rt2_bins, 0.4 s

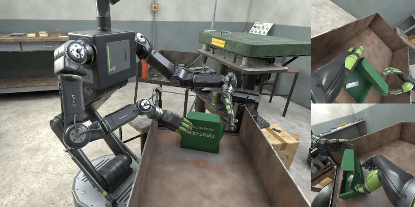R 428 58 766, 19 76 -62, 98 -21 4, 62, tips 15 8 124, 21 85 125, 4 86 125, -12 86 122, -28 88 110. L 542 166 800, -54 -71 -45, -83 37 41, 30, tips 55 -104 75, 26 -143 96, 4 -153 102, -17 -143 100, -40 -123 85. Base. Camera 740 -744 1253, -46 79 -41, 86 51 2

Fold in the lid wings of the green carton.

0 132 139 127 128 128 128 89 128 128 128 128 128 128 128 128 128 128 128 128 128 128 128 116 129 132 120 145 117 177 128 128 128 128 128 128 128 128 128 128 128 128 128 128 128 128 128 128
